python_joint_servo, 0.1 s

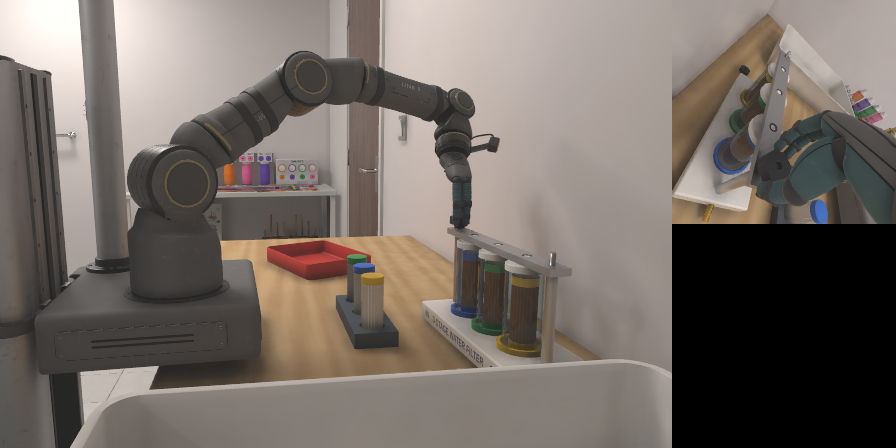R joints -28 49 -16 55 -18 99 125, 532 73 187, 0 0 -100, -35 -94 0, 37, tips 13 14 105, 20 64 105, 5 64 106. Torso joints 582. Base. Camera 144 -812 328, 18 97 -16, 98 -19 0
arm.servo_j([-0.483, 0.855, -0.281, 0.961, -0.310, 1.729, 2.190])
arm.gripper.move(0.037)
arm.move_thumb(0.013, 0.014, 0.105)
arm.move_index(0.020, 0.064, 0.105)
arm.move_middle(0.005, 0.064, 0.106)
torso.move(0.582)
base.move(0.000, 0.000, 0.000)

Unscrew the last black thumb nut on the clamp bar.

arm.servo_j([-0.483, 0.854, -0.281, 0.963, -0.314, 1.725, 2.184])
arm.gripper.move(0.031)
arm.move_thumb(0.013, 0.019, 0.105)
arm.move_index(0.020, 0.060, 0.105)
arm.move_middle(0.005, 0.060, 0.106)
